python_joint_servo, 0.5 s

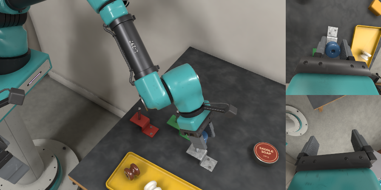R joints -5 5 126 -22 30 130, 501 -303 278, 36 16 -92, 88 -39 28, 94. L joints -17 60 76 -47 27 -142, 839 21 104, 48 -11 -87, -23 -97 0, 39. Camera 844 -470 773, -25 63 -73, 92 38 2
right.servo_j([-0.079, 0.095, 2.193, -0.392, 0.528, 2.269])
right.gripper.move(0.094)
left.servo_j([-0.304, 1.044, 1.328, -0.814, 0.469, -2.472])
left.gripper.move(0.039)

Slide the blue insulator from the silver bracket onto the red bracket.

left.servo_j([-0.311, 0.815, 1.727, -1.174, 0.402, -2.037])
left.gripper.move(0.000)
